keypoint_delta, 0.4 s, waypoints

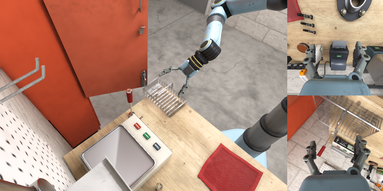R 112 654 540, -67 71 -22, 70 49 -52, 104. L 415 592 -115, 0 100 0, 66 0 -75, 104. Camera 1675, -1 80 59, 100 1 0

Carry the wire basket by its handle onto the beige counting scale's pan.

R492523508525519480474482519 L500500500
